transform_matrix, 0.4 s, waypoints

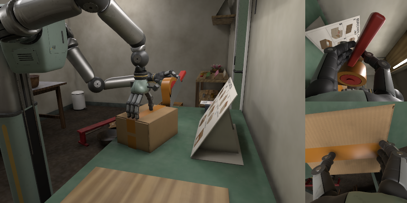R 522 -150 151, 0 0 -100, -64 -77 0, 109, tips 0 -64 145, 23 63 147, 0 63 146, -23 64 147. L 734 123 239, 74 -67 -1, -9 -11 99, 18, tips 0 18 144, 23 -9 145, 0 -17 147, -23 -25 148. Base. Camera 520 -1016 427, 5 96 -26, 100 -6 -3
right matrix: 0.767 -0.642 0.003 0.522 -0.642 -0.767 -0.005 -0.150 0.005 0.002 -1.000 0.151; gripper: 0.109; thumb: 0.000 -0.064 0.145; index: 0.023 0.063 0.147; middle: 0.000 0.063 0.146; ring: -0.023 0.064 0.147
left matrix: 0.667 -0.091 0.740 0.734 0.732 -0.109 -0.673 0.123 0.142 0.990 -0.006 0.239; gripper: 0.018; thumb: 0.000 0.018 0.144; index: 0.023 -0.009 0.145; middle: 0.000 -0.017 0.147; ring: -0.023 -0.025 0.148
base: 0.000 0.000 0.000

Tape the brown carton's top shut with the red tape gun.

right matrix: 0.768 -0.640 0.005 0.521 -0.640 -0.768 -0.003 -0.151 0.005 -0.001 -1.000 0.147; gripper: 0.110; thumb: 0.000 -0.065 0.144; index: 0.023 0.063 0.146; middle: 0.000 0.062 0.146; ring: -0.023 0.062 0.147
left matrix: 0.675 -0.017 0.738 0.731 0.737 -0.016 -0.675 0.122 0.023 1.000 0.002 0.239; gripper: 0.003; thumb: 0.000 -0.006 0.133; index: 0.023 -0.004 0.143; middle: 0.000 -0.001 0.141; ring: -0.023 0.003 0.138
